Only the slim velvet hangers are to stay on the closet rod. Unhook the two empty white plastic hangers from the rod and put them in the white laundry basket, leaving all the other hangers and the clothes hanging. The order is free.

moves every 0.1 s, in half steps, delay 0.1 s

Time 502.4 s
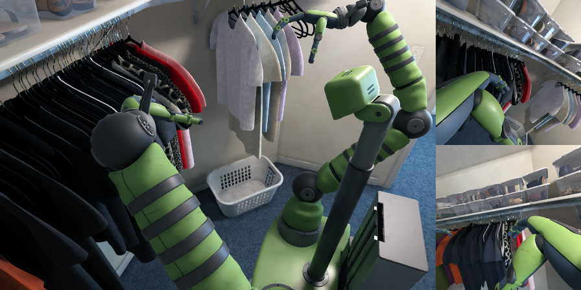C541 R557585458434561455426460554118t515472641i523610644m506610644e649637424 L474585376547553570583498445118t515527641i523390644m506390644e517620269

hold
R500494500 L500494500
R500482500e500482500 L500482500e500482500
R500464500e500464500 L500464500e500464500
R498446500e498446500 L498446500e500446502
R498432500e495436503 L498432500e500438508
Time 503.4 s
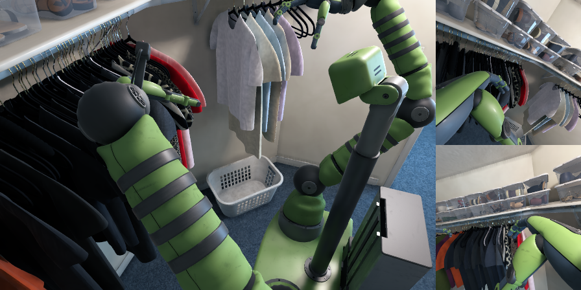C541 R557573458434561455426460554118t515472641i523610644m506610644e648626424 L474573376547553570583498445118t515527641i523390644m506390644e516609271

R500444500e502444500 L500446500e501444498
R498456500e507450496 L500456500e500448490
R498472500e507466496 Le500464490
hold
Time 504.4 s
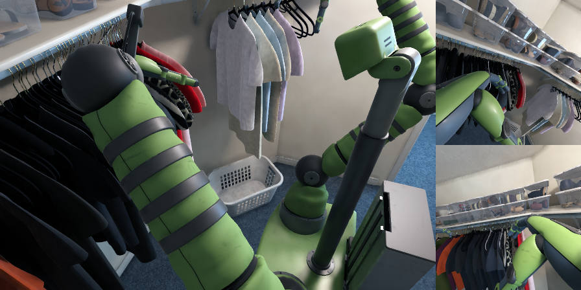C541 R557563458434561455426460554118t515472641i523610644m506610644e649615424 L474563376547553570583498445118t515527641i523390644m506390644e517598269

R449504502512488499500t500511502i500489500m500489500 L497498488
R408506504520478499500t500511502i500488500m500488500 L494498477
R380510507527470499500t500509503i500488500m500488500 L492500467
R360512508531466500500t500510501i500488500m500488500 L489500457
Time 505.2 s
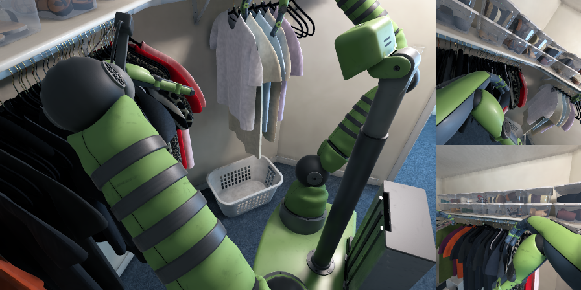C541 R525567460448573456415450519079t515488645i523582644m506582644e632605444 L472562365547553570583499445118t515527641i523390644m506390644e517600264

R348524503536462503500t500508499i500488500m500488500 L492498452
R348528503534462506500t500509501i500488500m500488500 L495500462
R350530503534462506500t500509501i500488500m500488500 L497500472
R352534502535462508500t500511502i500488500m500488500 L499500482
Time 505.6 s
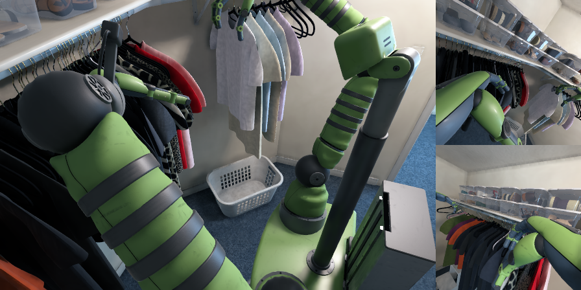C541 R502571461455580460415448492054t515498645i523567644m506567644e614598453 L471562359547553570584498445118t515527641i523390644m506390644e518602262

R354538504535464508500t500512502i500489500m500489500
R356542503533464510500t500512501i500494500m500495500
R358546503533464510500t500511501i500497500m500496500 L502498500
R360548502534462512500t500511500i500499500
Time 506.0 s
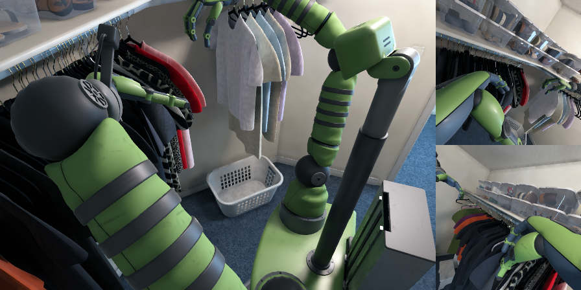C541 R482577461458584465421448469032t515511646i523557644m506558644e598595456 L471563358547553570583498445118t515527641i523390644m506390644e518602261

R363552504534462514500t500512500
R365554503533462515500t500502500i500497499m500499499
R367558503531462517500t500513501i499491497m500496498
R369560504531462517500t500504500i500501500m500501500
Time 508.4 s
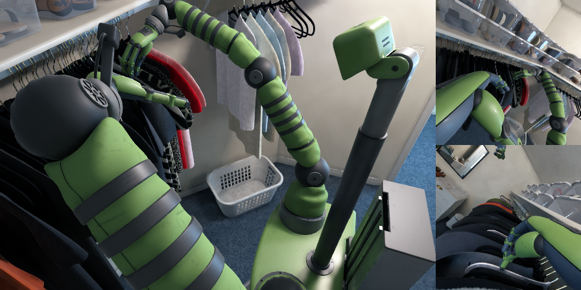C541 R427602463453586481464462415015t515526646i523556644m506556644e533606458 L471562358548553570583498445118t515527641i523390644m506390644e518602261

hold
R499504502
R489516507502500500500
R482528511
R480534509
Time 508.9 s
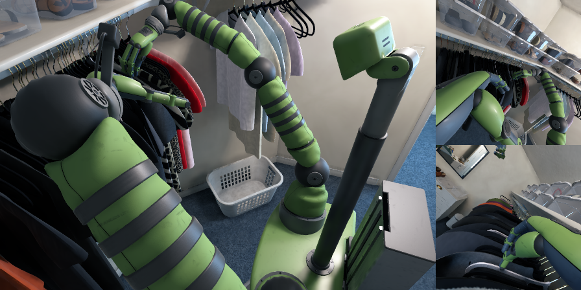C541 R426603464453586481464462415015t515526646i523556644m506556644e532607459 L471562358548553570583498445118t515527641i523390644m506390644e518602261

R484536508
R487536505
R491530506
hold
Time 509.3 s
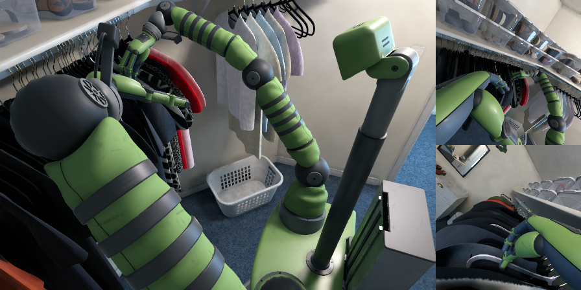C541 R423608465453586482464462414015t515526646i523556644m506556644e531607459 L471562358548553570583498445118t515527641i523390644m506390644e518602261

hold
hold
hold
hold
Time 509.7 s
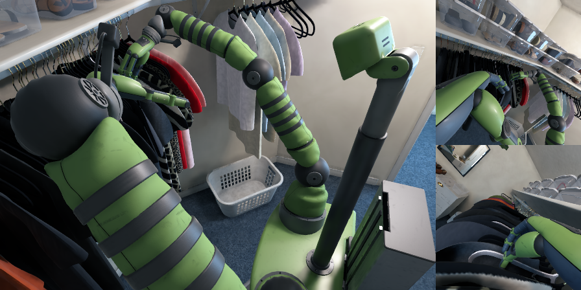C541 R422610465453586482464462414015t515526646i523556644m506556644e531607459 L471562358548553570583498445118t515527641i523390644m506390644e518602261

hold
hold
hold
hold
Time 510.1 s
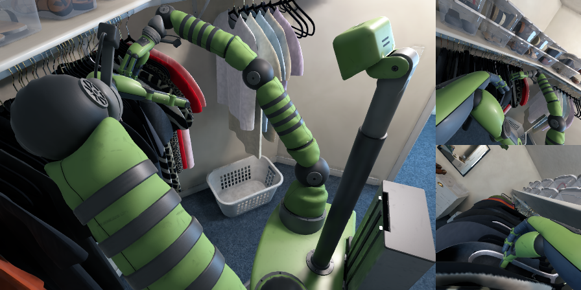C541 R422610465453586482464462414015t515526646i523556644m506556644e531607459 L471562358548553570583498445118t515527641i523390644m506390644e518602261

hold
Rt500505500i500495500m500495500
hold
Ri500495500m500494500
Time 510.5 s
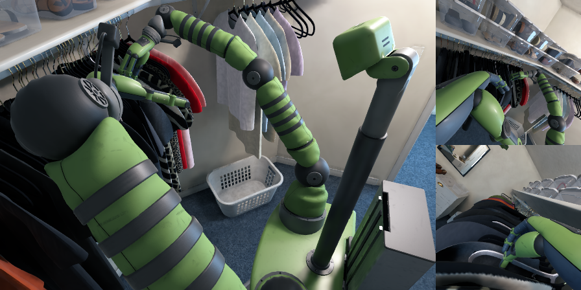C541 R422610465453586482464462414011t515528646i523554644m506554644e531607459 L471562358548553570583498445118t515527641i523390644m506390644e518602261

Rt500504500i500495500m500494500
Rt500499500i500495500m500499499
Ri500495500
Ri500494500
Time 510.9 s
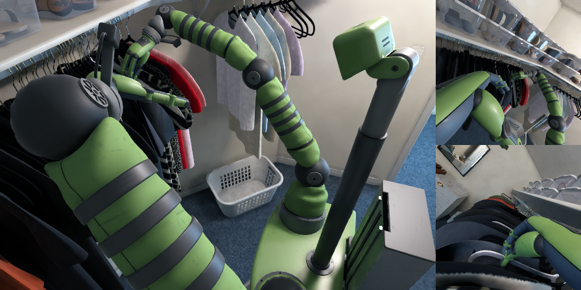C541 R422610465453586482464462414006t514529646i523548644m506550644e531607459 L471562358548553570583498445118t515527641i523390644m506390644e518602261

Rt501506500i499496498m500496499
Rt501516499i498493495m500493498
Rt502524498i497489493m500491497
Rt502524498
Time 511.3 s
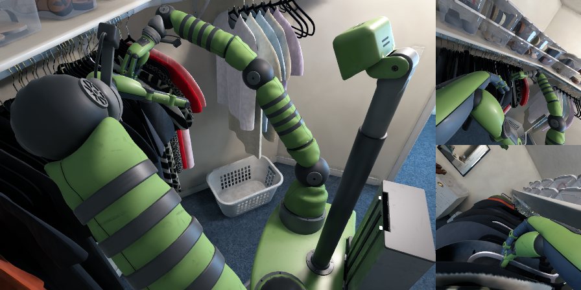C541 R422610465453586482464462414003t514530646i523546643m506549644e531607459 L471562358548553570583498445118t515527641i523390644m506390644e518602261

Rt502523498i497488494m499491496
hold
hold
hold
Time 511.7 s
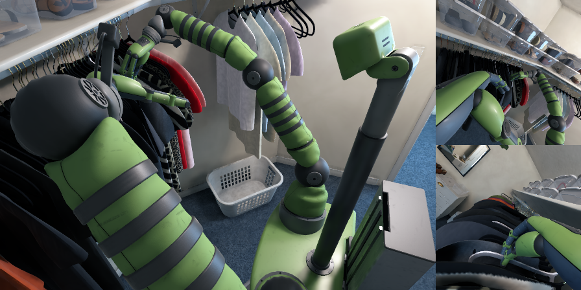C541 R422610465453586482464462414001t514531646i523546643m506549644e531607459 L471562358548553570583498445118t515527641i523390644m506390644e518602261

hold
hold
hold
hold
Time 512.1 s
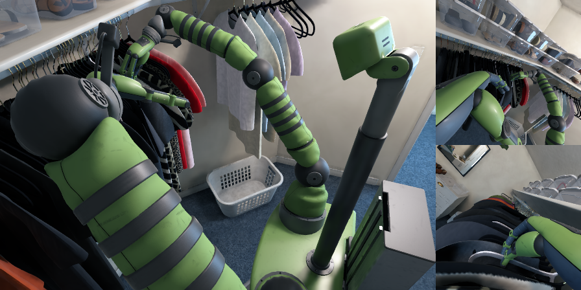C541 R423610465453586482464462414001t514531646i523546643m506549644e531607459 L471562358548553570583498445118t515527641i523390644m506390644e518602261

hold
hold
hold
hold
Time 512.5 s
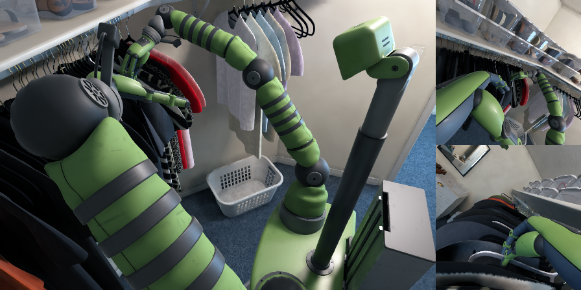C541 R422610465453586482464462414001t514531646i523546643m506549644e531607459 L471562358548553570583498445118t515527641i523390644m506390644e518602261

hold
hold
hold
hold
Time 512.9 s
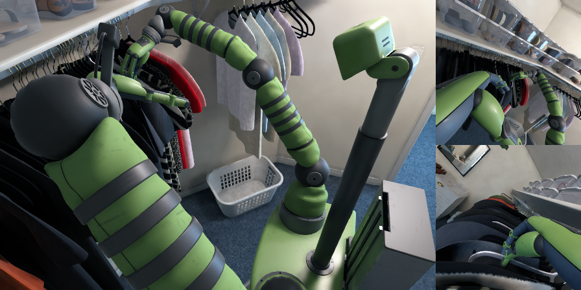C541 R422610465453586482464462414001t514531646i523546643m506549644e531607459 L471562358548553570583498445118t515527641i523390644m506390644e518602261

hold
hold
hold
hold
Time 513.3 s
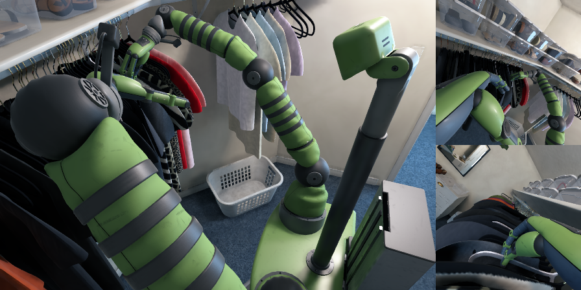C541 R422610465453586482464462414001t514531646i523546643m506549644e531607459 L471562358548553570583498445118t515527641i523390644m506390644e518602261

hold
R504496499501500506500
R504494499505500511500
R508488498506500517500
R510486498509500518500
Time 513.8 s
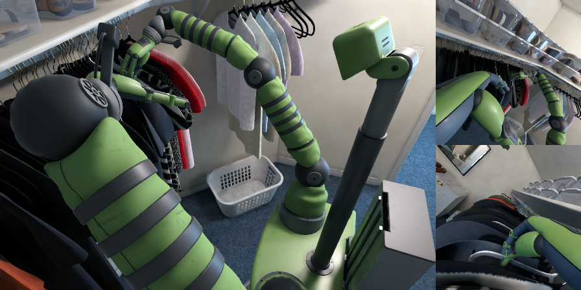C541 R422610465450585483465462414001t514531646i523546643m506549644e533606459 L471562358548553570583498445118t515527641i523390644m506390644e518602261

R509484496508500515500
R507482496505500511500
R507482496504500509500
R510482498
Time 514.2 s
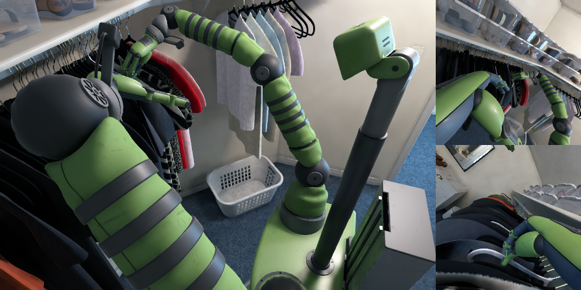C541 R423608465444581486468463413001t514531646i523546643m506549644e538603458 L471562358548553570583498445118t515527641i523390644m506390644e518602261

R510484498501500506500
R512486497501500504500
R510490498501500504500
R511492495
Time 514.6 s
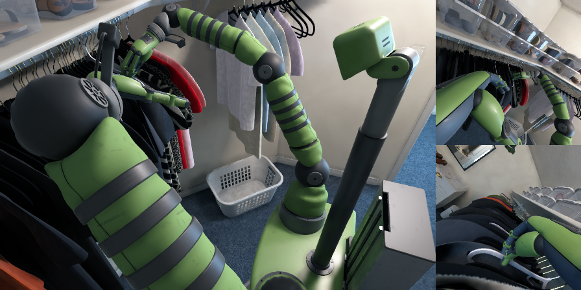C541 R424606465442580486469463412001t514531646i523546643m506549644e540602458 L471562358548553570583498445118t515527641i523390644m506390644e518602261

R517494494
R524496490
R534498487
R541498483
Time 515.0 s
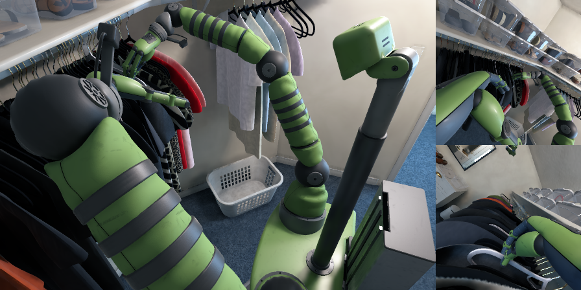C541 R426605464441580487469463412001t514531646i523546643m506549644e544600457 L471562358548553570583498445118t515527641i523390644m506390644e518602261

R550498479
R556498476
R547498480
hold
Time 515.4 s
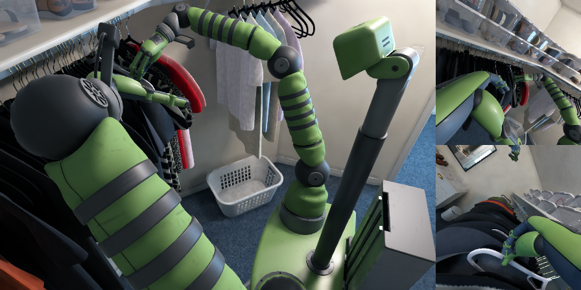C541 R433605461441580487469463412001t514531646i523546643m506549644e551597457 L471562358548553570583498445118t515527641i523390644m506390644e518602261

hold
hold
R504498501
hold
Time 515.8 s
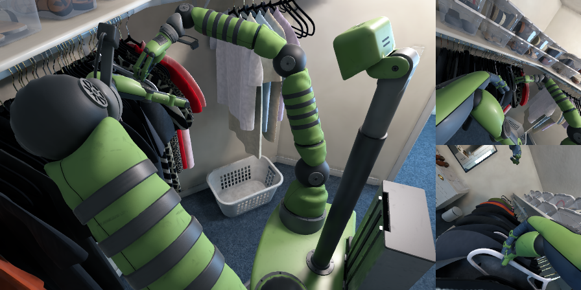C541 R435605460441580487469463412001t514531646i523546643m506549644e555596456 L471562358548553570583498445118t515527641i523390644m506390644e518602261

hold
hold
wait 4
R524498490
R550498479
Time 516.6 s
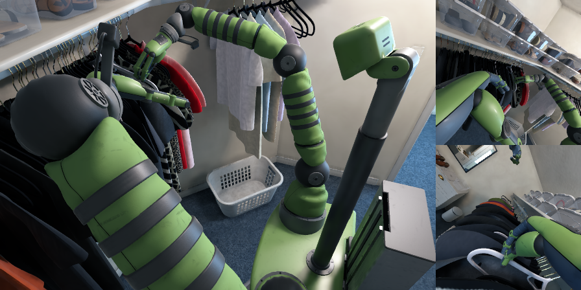C541 R435605460441580487469463412001t514531646i523546643m506549644e555596456 L471562358548553570583498445118t515527641i523390644m506390644e518602261

R586496466
R614492455
R631486448502500500500
R641482444
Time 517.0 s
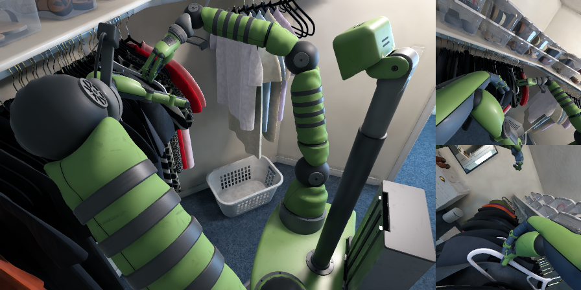C541 R447605455441580487469463412001t514531646i523546643m506549644e573593455 L471562358548553570583498445118t515527641i523390644m506390644e518602261

R642478442501502498500
R644474441
R644472441499502496500e636520501
R642468440
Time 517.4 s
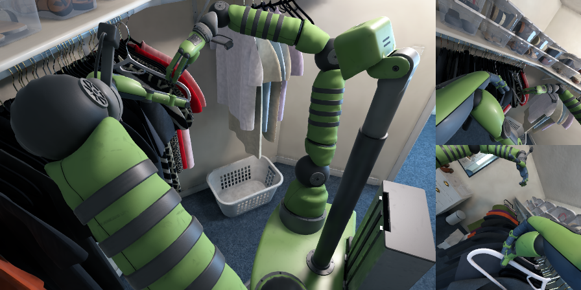C541 R466602448442580488468464412001t514531646i523546643m506549644e590593454 L471562358548553570583498445118t515527641i523390644m506390644e518602262

R640466440499500496500
R640464440499500496500
R640462440499502496500
R637460439497502497500
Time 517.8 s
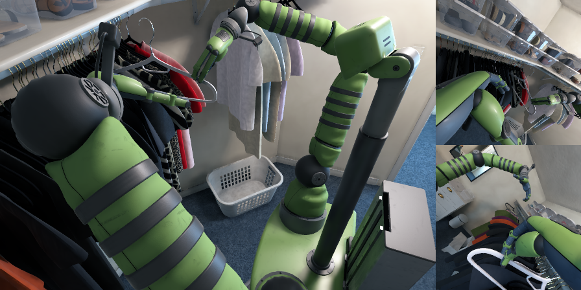C541 R487597439443581488467464413001t514531646i523546643m506549644e610597455 L471562358548553570583498445118t515527641i523390644m506390644e518602261

R635458437497502495500
R635456437496502493500
R632456436494504493500
R633456438492506492500
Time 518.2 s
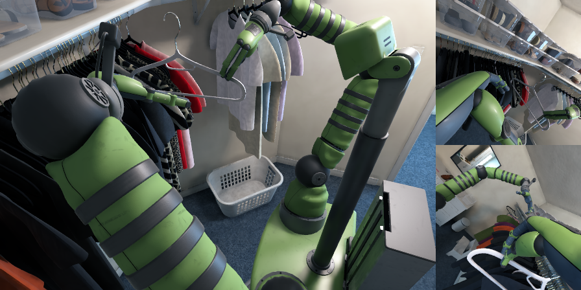C541 R508591430445582488465464414001t514531646i523546643m506549644e625603453 L471562358548553570583498445118t515527641i523390644m506390644e518602261

R636462441489510488500
R635472447485514483500
R620496468482522478500
R598522490481530474500
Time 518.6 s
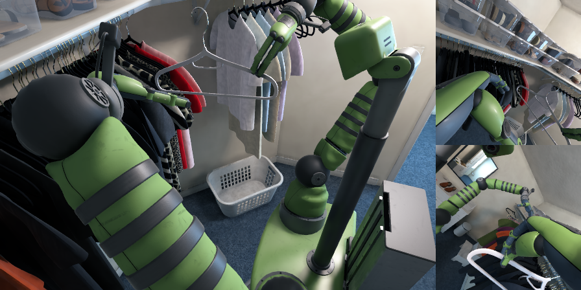C541 R532585420450585486458461418001t514531646i523546643m506549644e639610447 L471562358548553570583498445118t515527641i523390644m506390644e518602261

R568550518481536474500
R543568541481540474500e557536440
R518584562483542473500
R499594577483544475500
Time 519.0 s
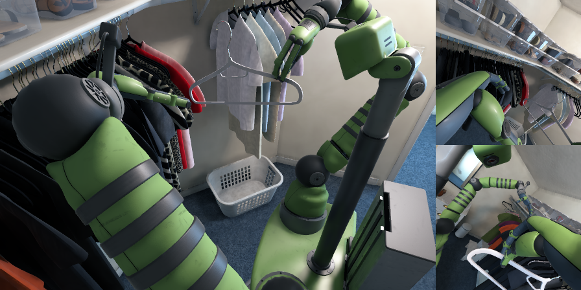C541 R543591421458590485441460430001t514531646i523546643m506549644e646615442 L471562358548553570583498445118t515527641i523390644m506390644e518602261

R481600587486544477500
R469602597489544480500
R457602601492542484500
R450598603493540487500
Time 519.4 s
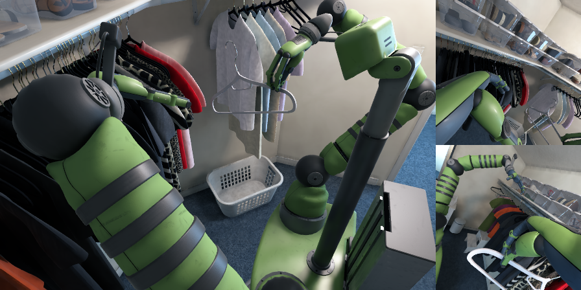C541 R541608435467593486420465452001t514531646i523546643m506549644e651618433 L471562358547553570583498445118t515527641i523390644m506390644e518602261

R446596604496538491500
R442594605498536492500
R440592606500534492500
R440592606502532491500
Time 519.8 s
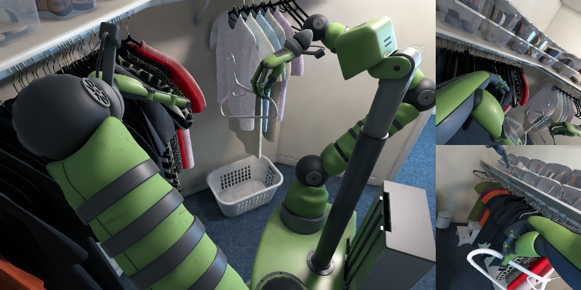C541 R533623451470595489410468470001t514531646i523546643m506549644e648615431 L471562358547553570583498445118t515527641i523390644m506390644e518602261

R440592608502532491500
R440592608502532491500
R442592607504532491500
R444592607504530491500
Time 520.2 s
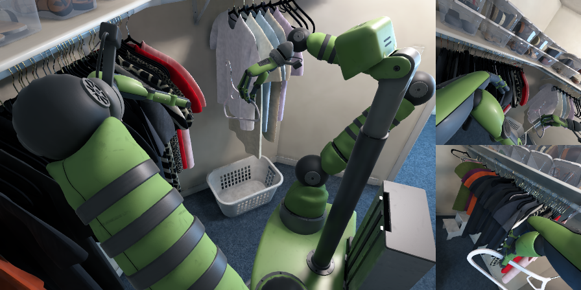C541 R524637468474596494405473486001t514531646i523546643m506549644e640608432 L471562358547553570583498445118t515527641i523390644m506390644e518602261

R447592608506528490500
R447592608506528490500
R449592608506526490500
R450590605505526488500
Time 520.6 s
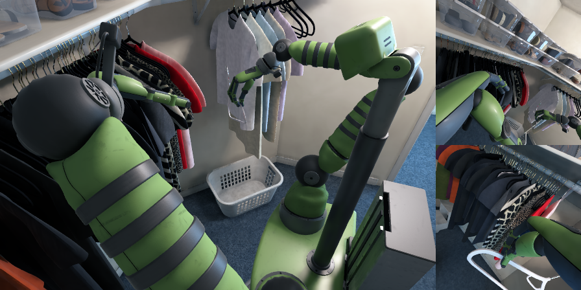C541 R515652485479598499402479500001t514531646i523546643m506549644e629601437 L471562358547553570583498445118t515527641i523390644m506390644e518602261

R457580591506522490500
R466566577506518492500
R479542549505512495500
R490522525
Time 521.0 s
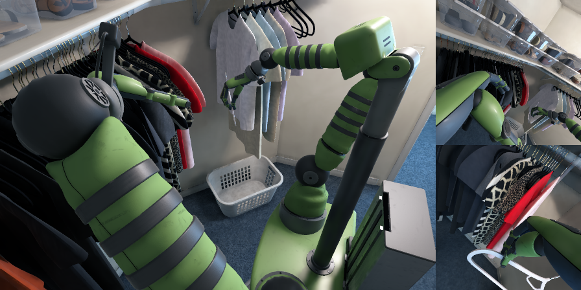C541 R509664499484599503402484511001t514531646i523546643m506549645e618597443 L471562358547553570583498445118t515527641i523390644m506390644e518602261

hold
hold
hold
R500498500
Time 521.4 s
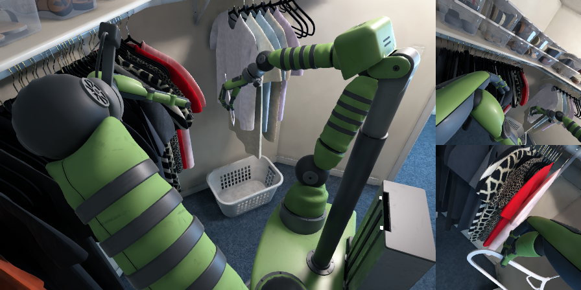C541 R508666501485599504402485513001t514531646i523546643m506549645e617596444 L471562358547553570583498445118t515527641i523390644m506390644e518602261

hold
hold
R500498500
R498500500
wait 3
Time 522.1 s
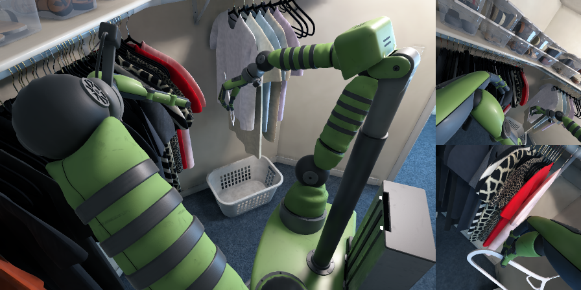C541 R508666501485599504402485513001t514531646i523546643m506549645e616596444 L471562358547553570583498445118t515527641i523390644m506390644e518602261

hold
L502500500
R502504500 L502506500
R502512500e497510495 L500512500e496514499
R502520500e497520495 L500522500e496524499
R501530498e497532495 L500530500e496536501
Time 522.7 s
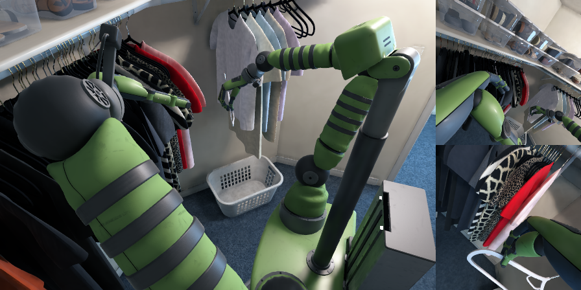C541 R508667501485599504402485513001t514531646i523546643m506549644e616596444 L471563358547553570583498445118t515527641i523390644m506390644e518602261

R500538498e500542498 L502538500e499542502
R500548500e500550500 L502548500e500550500
R502556500e500556500 L501556498e501556498
R502564500e499558502 L501564498e500562494
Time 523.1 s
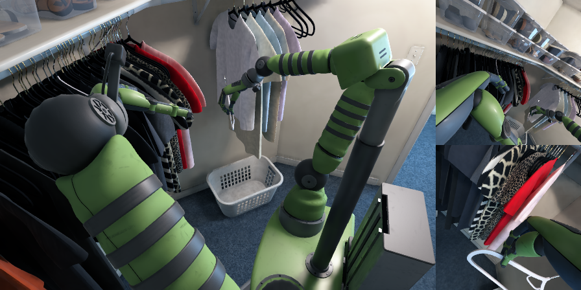C541 R508673501485599504402485513001t514531646i523546643m506549645e616604443 L471570358547553570583498445118t515527641i523390644m506390644e517610261

R502568500e499558502 L501568498e502564491
R500564500e499558502 L502566500e500562494
R500562500e499558502 L502562500e501560496
R500558500e500558500 L502558500e500558500
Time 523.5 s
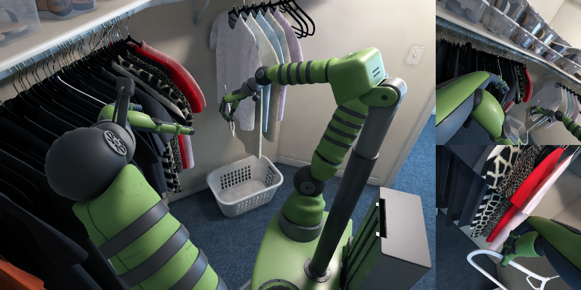C541 R508684501485599504402485513001t514531646i523546643m506549645e616613444 L471580358548553570583498445118t515527641i523390644m506390644e517620260

R502556500e500558500 L502558500e500558500
R502556500e500558500 L502558500e500558500
R502554500e500558500 L500556500e500556502
R502556500e500558500 L500556500e500558500
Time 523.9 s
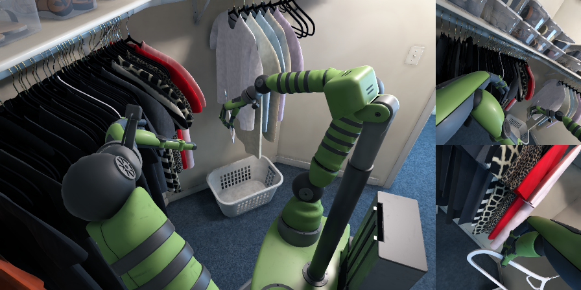C541 R508693501485599504402485513001t514531646i523546643m506549645e616622444 L471589358548553570583498445118t515527641i523390644m506390644e518629260

R500554500e500558500 L500554500e500556502
R500554500e500558500 L502554500e500556502
R500556498e500558500 L502556500e500558500
R501558498e500558500 L502558500e500558500
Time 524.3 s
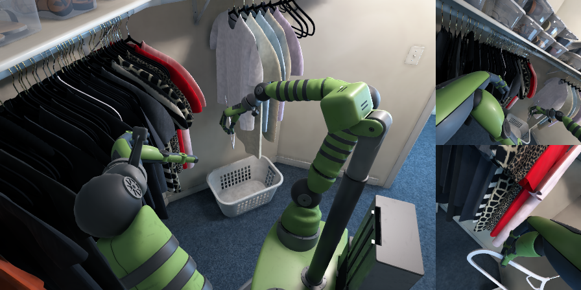C541 R508701501485599504402485513001t514531646i523546643m506549645e616631444 L471598358547553570583498445118t515527641i523390644m506390644e518637260

R501556498e500558498 L502558500e500558500
R502556500e500558498 L501556498e500558500
R502554500e500558500 L502554500e500558502
R500554500e500558500 L502554500e499558502
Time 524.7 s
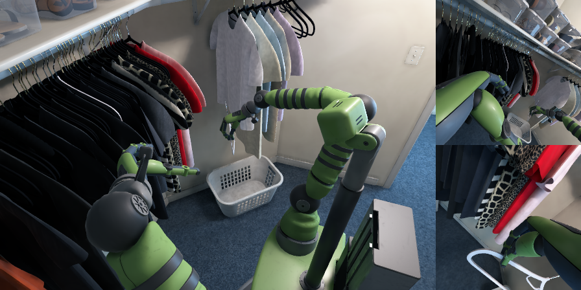C541 R508709501485599504402485513001t514531646i523546643m506549645e616637444 L471605358548553570583498445118t515527641i523390644m506390644e518644260

R500558500m500490494e500558500 L500558500e500558500
R500558500e500558500 L500560500e500558500
R502558500e500558500 L500558498e500558500
R502556500e500558500 L501556498e500558500
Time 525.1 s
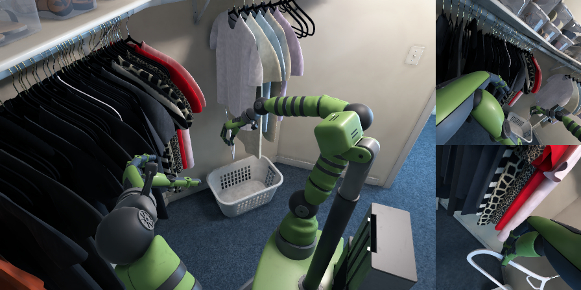C541 R508719501485599504402485513001t514531646i523546643m507549644e616649444 L471616358548553570583498445118t515527641i523390644m506390644e518655260

R502554500e500558500 L502554500e500558500
R502554500e500558500 L502554500e500556502
R500556500e500558500 L502558500e500558500
R500556500e500558500 L502556500e500558502
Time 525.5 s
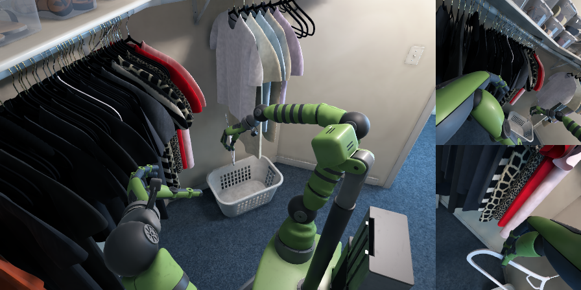C541 R508728501485599504402485513001t514531646i523546643m507549644e616657444 L471624358547553570583498445118t515527641i523390644m506390644e518664260

R500558500e500558500 L502558500e500560500
R502558500e500558500 L502558500e500560500
R502558500e500558500 L502560500e500560498
R502558500e500558500 L500560500e500560498
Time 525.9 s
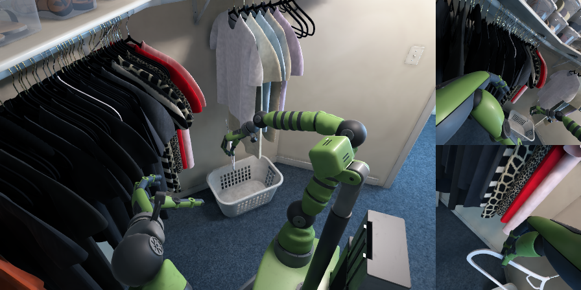C541 R508736501485599504402485513001t514531646i523546643m507549644e616664444 L471632358547553570583498445118t515527641i523390644m506390644e518671260

R500556500e500558500 L500558500e500558500
R500556500e500558500 L500556500e500556502
R500556500e500558500 L502556500e500556502
R502556500e500558500 L502556500e500558502
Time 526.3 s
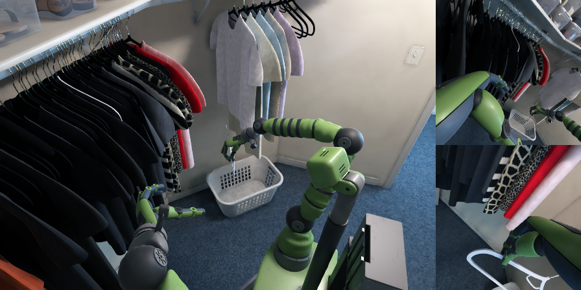C541 R508746501485599504402485513001t514531646i523546643m507549644e616675444 L471642358548553570583498445118t515527641i523390644m506390644e518682260

R502556500e500558500 L502556500e500558500
R502556500e500558500 L501556498e500558500
R500556500e500558500 L500556500e500558500
R500556500e500558500 L500556498e498558500
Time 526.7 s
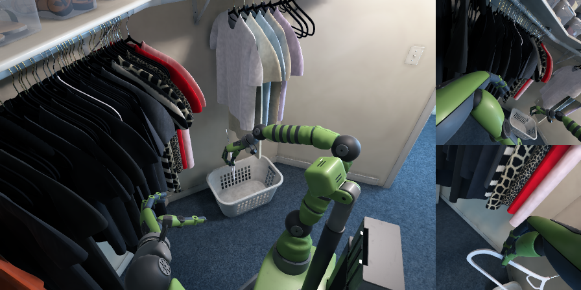C541 R508753501485599504402485513001t514531646i523546643m507549644e616682444 L471650358548553570583498445118t515527641i523390644m506390644e518688260

R500552500e500558498 L500552500e499556504
R500546500t503523498i497489495e501558496 L502546500e498554509
R502538500e501550496 L502538500e498546509
R502528500e501538498 L502530500e500536506
